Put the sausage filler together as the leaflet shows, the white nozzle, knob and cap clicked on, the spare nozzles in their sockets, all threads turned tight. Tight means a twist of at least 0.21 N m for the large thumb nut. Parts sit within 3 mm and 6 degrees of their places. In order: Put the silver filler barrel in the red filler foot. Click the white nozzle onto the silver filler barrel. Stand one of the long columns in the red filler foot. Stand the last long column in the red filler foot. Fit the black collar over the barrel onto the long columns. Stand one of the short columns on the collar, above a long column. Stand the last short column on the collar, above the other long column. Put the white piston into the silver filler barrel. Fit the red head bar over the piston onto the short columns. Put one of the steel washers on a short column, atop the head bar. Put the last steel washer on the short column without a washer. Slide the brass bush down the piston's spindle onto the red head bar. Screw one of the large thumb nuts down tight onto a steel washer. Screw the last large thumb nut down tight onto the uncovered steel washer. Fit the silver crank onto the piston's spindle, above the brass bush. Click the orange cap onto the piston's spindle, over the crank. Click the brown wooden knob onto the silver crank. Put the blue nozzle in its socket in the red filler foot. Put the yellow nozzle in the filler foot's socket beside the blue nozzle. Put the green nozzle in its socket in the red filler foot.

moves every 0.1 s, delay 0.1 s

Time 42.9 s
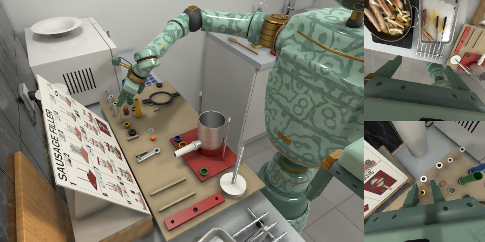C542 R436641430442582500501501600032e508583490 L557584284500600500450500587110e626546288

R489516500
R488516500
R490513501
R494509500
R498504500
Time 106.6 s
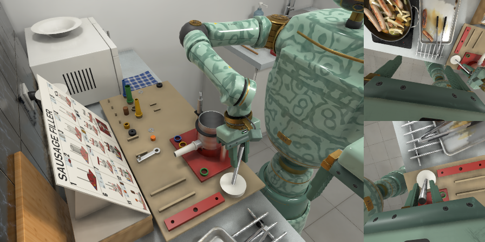C542 R540637353513596477412500452011e507577435 L557584284500600500450500587110e626547288

hold
R500499501
R500498501
R500493501
R500487500
R500488500
R501492500
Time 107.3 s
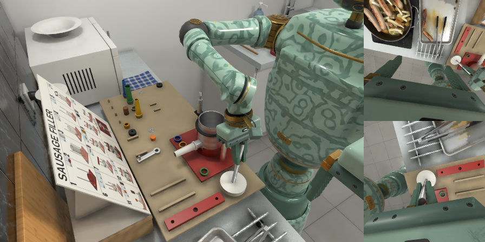C542 R540634353513597477412501452011e507575435 L557584284500600500450500587110e626547288

hold
hold
hold
R494489502
R487477504500502500500
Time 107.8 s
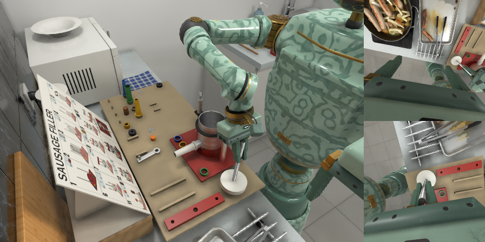C542 R540633353513596477412500452011e508575435 L557584284500600500450500587110e626547288

R478463507500504500500
R473453508500504500500
R469447508500504500500
R469447509500505501500
R471450510499505501500
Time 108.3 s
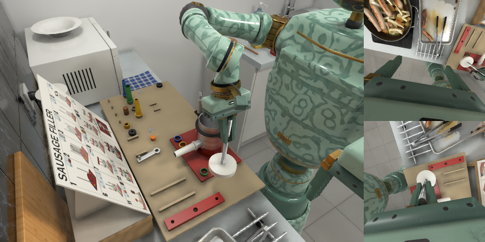C542 R526610357512597477409501458011e508561443 L557584284500600500450500587110e626547288

R474457511499504500500
R477469519500504500500
R481481528500504501500
R489491538500504500500
R499497544500504500500
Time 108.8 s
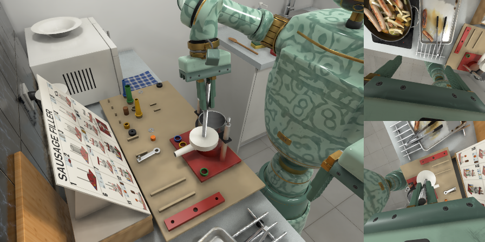C542 R514594365509597476407500464011e509555451 L557584283500600501450500587110e626547288

R512499546500504500500
R523499545500504500500
R526500539501503499500
R522502531501503499500
R514507519
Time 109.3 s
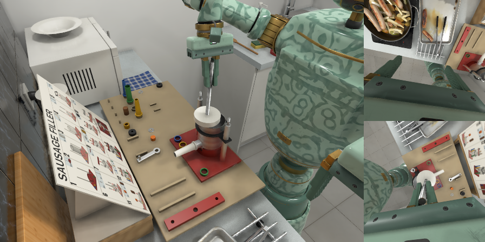C542 R520593388508596474404500471011e509556474 L557584284500600501450500587110e626547288

R507510509
R504508504
hold
hold
hold
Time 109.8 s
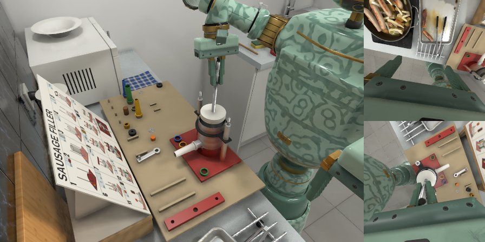C542 R524597394508597475404501473011e509559479 L557584284500600500450500587110e626547288

hold
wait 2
R500500500
R501502500
R501504499
R501505500
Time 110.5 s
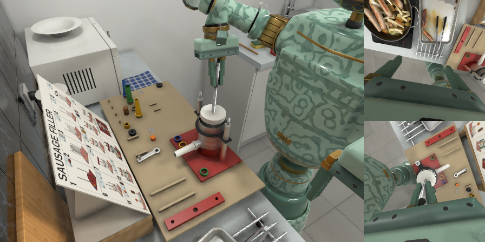C542 R524598393508596475404501473011e509559479 L557584284500600500450500587110e626547288

R500504500
R500504501
R501504501e500500501
R501504500e500499501
R501503500
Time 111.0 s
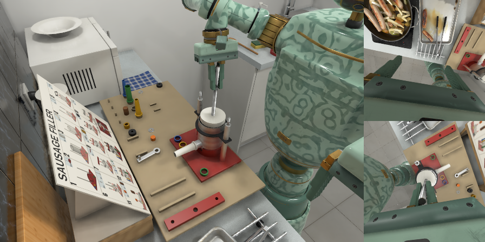C542 R524601393508596475404500473011e509560479 L556584284500600500450500587110e626547288

hold
hold
hold
R500509501
R501521501
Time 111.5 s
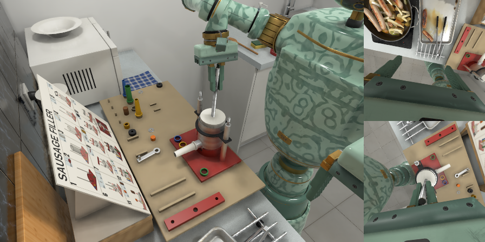C542 R524603393508597475404500473011e509561479 L557584284500600500450500587110e626546288

R500530500
R500534500
R501535501
R501533501
R501526501
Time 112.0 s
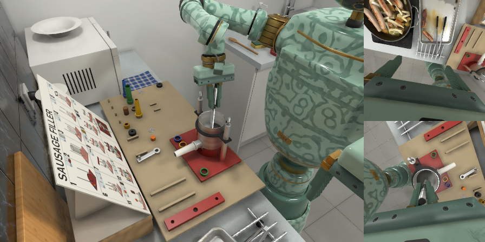C542 R524620393508596475404501473011e507568480 L557584284500600500450500587110e626546288

R501519501
R500511500
R501505500
hold
hold
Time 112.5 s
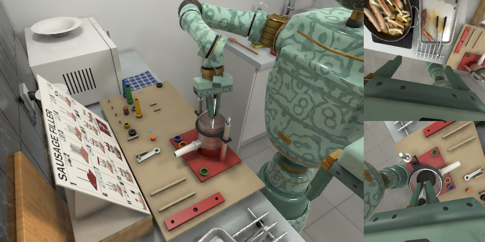C542 R524628393508596475404501473011e506573479 L557584284500600500450500587110e626546288

hold
R500499501500500500515
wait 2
R500500500
hold
R501500500
hold
